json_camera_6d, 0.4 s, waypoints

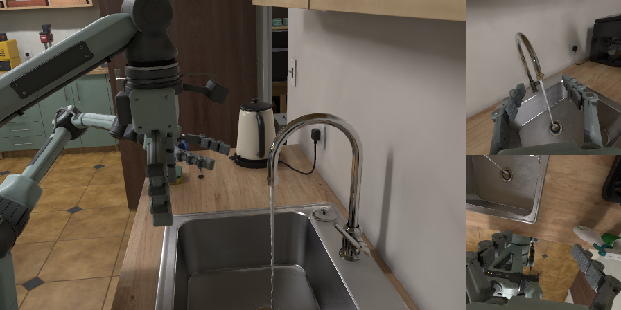R -91 63 562, 4 93 36, 9 35 -93, 116. L -38 2 910, 91 30 -27, -37 34 -86, 79. Camera 1502, -4 -93 -36
{"right": {"position": [-0.091, 0.063, 0.562], "rotation": [0.995, -0.068, 0.073, 0.092, 0.354, -0.931], "gripper": 0.116}, "left": {"position": [-0.038, 0.002, 0.910], "rotation": [0.171, -0.888, -0.427, -0.367, 0.345, -0.864], "gripper": 0.079}}

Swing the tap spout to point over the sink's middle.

{"right": {"position": [-0.091, 0.063, 0.562], "rotation": [0.995, -0.068, 0.072, 0.092, 0.353, -0.931], "gripper": 0.116}, "left": {"position": [-0.039, 0.002, 0.910], "rotation": [0.168, -0.890, -0.424, -0.364, 0.344, -0.866], "gripper": 0.079}}
